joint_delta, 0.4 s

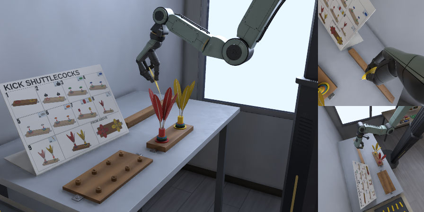R joints -28 18 98 4 -100 -14, 524 270 1033, -24 -24 -94, 68 65 -34, 0, tips 19 45 149, 31 62 151, 9 65 150, -13 49 76. Torso joints 832. Base. Camera -632 945 1344, 81 -49 -31, -52 -85 1

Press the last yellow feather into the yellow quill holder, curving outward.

R449445579535471401500t500502499i499498499m500499500r500500500 B500500500
